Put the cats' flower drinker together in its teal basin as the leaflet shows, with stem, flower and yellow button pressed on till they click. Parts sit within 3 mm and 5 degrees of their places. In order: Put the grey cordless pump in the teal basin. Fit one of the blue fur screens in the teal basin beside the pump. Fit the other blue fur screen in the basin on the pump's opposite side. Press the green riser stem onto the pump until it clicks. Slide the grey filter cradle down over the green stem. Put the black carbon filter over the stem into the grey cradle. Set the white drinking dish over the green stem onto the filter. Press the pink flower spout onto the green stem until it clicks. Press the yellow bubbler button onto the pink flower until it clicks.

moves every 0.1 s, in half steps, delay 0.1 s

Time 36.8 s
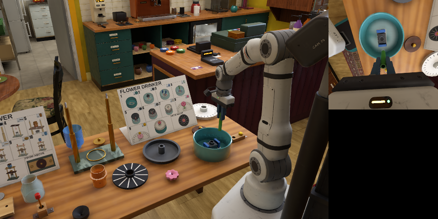C528 R559663521501600501452500588015e586554450

R461550475
R484546490
R498530500
R502512500500500500500
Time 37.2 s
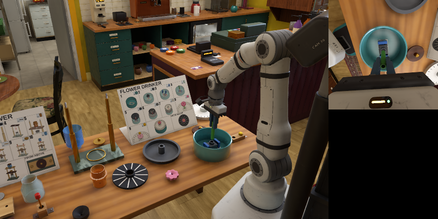C528 R554671518500600500452500588015e583554453

hold
R502502502
hold
hold
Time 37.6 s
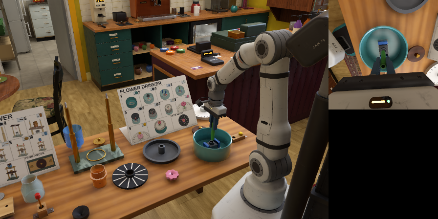C528 R554671518500600500452500588015e583554453

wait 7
R502508502
R500514502
R500516502
R500514502
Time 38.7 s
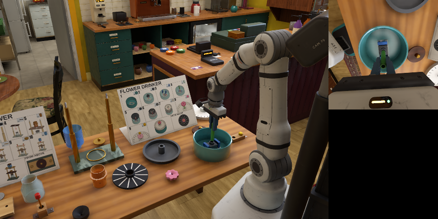C528 R553673518500600500452500588015e583555454

R502516502
R502518502
R502520502
R502520500
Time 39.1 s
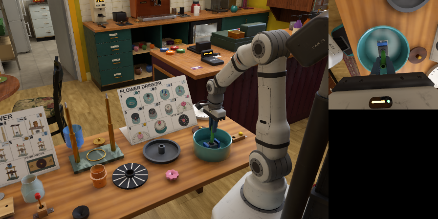C528 R553676518500600500452500588015e582555456

R502520500
R502520500
hold
R502518502
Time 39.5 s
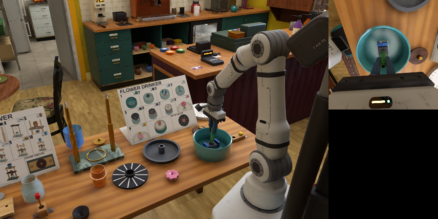C528 R553677518500600500452500588015e582555457

R502514502
R502508502
R502502500
R502500500
R502498500
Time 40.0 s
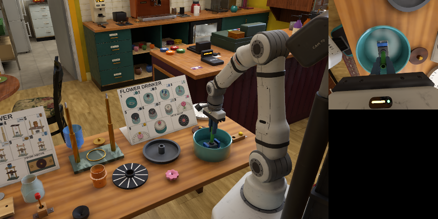C528 R553677518500600500452500588015e582556457

R502498502
hold
hold
hold
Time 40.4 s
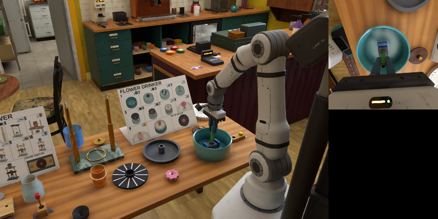C528 R553676518500600500452500588015e582555456

R502504502
R502508502500500500510
hold
hold
hold
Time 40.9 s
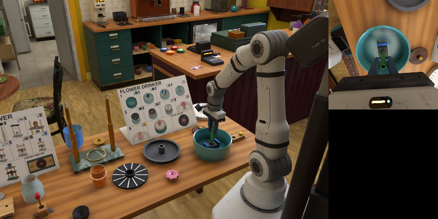C528 R553677518500600500452500588025e582556457

R502500500
R502486500
R500466500500500500524
R490442500
R473430500500500500533
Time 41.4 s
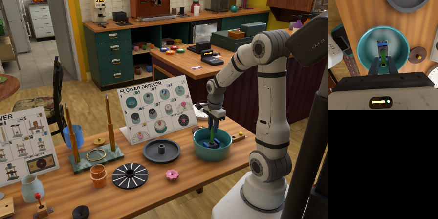C528 R553672517500600501452500588025e583554452

R443448497
R415480495
R398514495
R398532495
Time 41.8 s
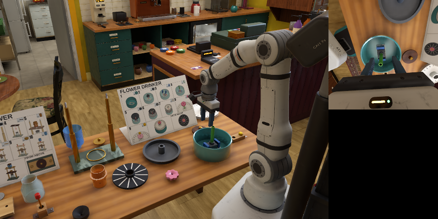C528 R540663517501600501452500588058e580555452

R401542494
R401544494500498502500
R399544493
R399542493
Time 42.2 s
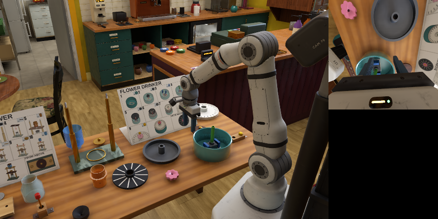C528 R520671515501600500452500588058e568559461

R401542492
R403544492
R413548495
R429552496
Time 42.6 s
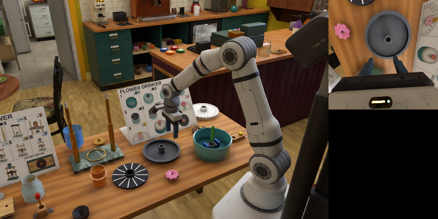C528 R499679514501600500452500587058e554565467

R457550498
R482542500
R496524501
R502510500500500502500
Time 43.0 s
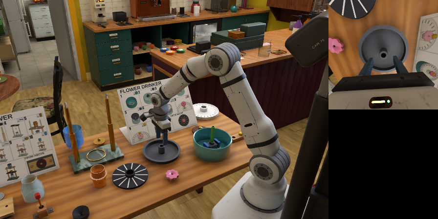C528 R491688513501600500452500587058e548569470

hold
hold
hold
R502514502
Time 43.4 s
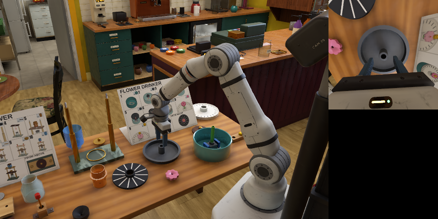C528 R491688513500600500452500588058e548569470

R500528502
R500544502
R500548500
R502544500
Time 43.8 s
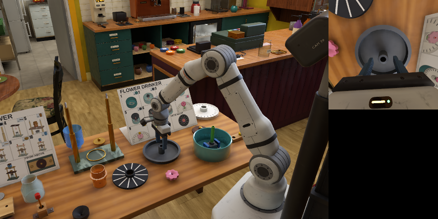C528 R491695513500600500452500588058e545572473

R502534502500500500460
R502522502500500500460
R502512502500500502460
R502504500500500502460
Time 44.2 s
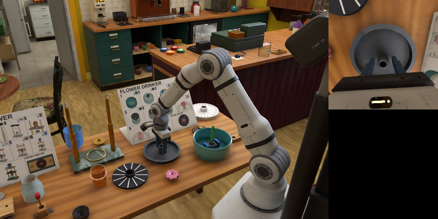C528 R491700513500600500452500588041e543574475

R502502500500500500460
R502502500500500500467
hold
R502502502
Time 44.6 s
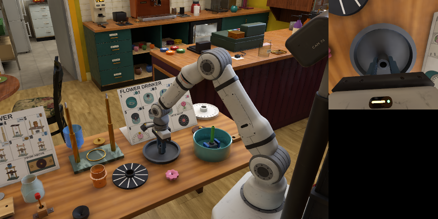C528 R491700513499600500452500588031e543574475

hold
hold
hold
R502484500
R504462501
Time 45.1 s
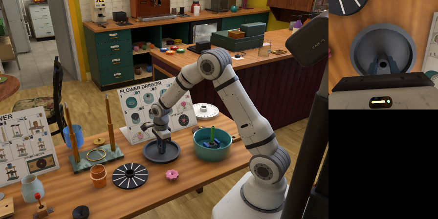C528 R491699513500600500452500588031e543574474

R508436502
R516418502
R528406504
R542404505
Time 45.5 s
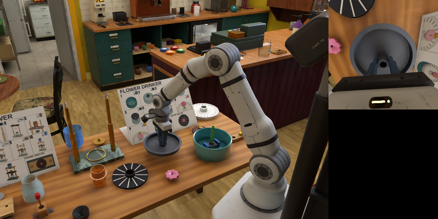C528 R494683514499600500452499588031e552567468

R558412507
R570422506
R585434507
R592446509
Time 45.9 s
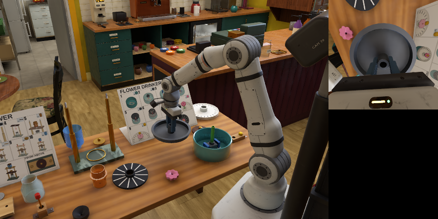C528 R507667514499600500452499588031e566559460

R600460510
R604468511
R606474510
R606476510
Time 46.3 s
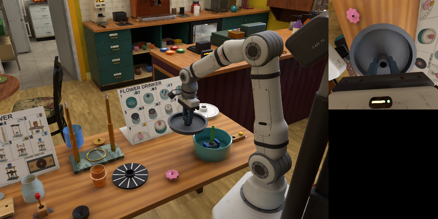C528 R528659516499600500452499588031e578555452

R606476510
R604480511498502498500
R592498509
R574520509
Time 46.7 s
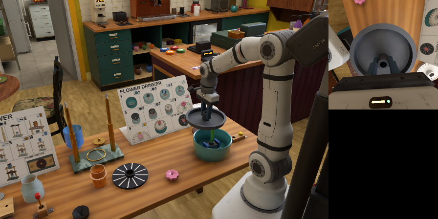C528 R548655517499600500452500588031e586553446

R544534506
R518538504
R503526503
hold
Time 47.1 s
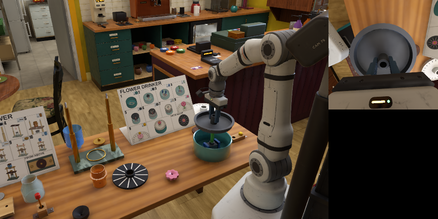C528 R554661518500600499452500588031e586554447

R502502502
hold
hold
hold
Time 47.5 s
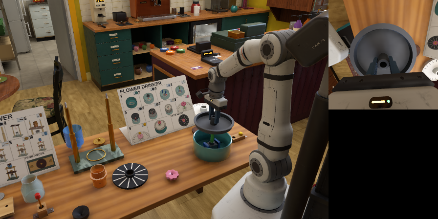C528 R554661518500600500452500588031e586554447

hold
R502508502
R502512502
R502514502
R502514502
R502516502
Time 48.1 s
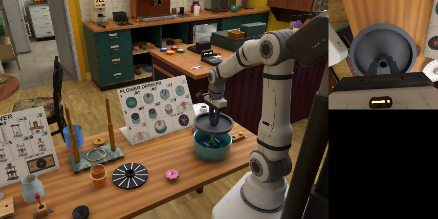C528 R554663518500600500452500588031e585554449

R502522502
R502534500
R502548500
R502556502
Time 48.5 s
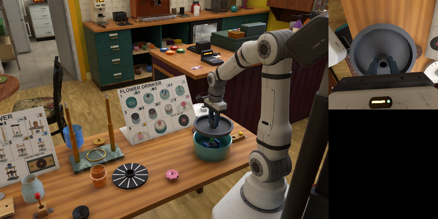C528 R554668518500600500452500588031e584554452

R502558502
R502552502
R500542502
R500534500
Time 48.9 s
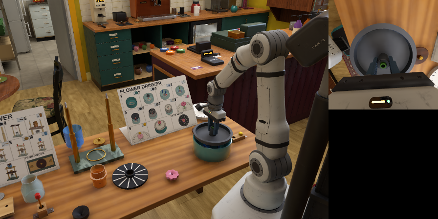C528 R554679518500600500452500588031e581556459

R502530500
R502526502
R502520502
R502512502
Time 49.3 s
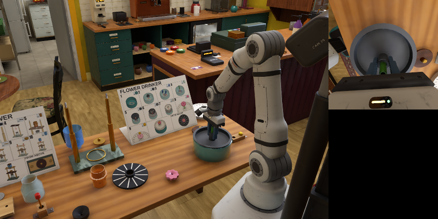C528 R553684518500600500452500588031e579557463

R502506502
hold
hold
R502504502500500500510
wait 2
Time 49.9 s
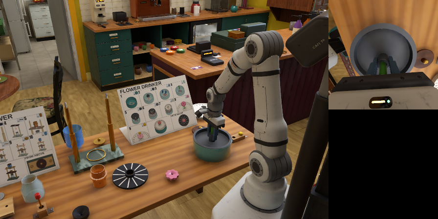C528 R554685518500600500453500588031e579557463

hold
R502502500
hold
R502492500500500500503
R502474500
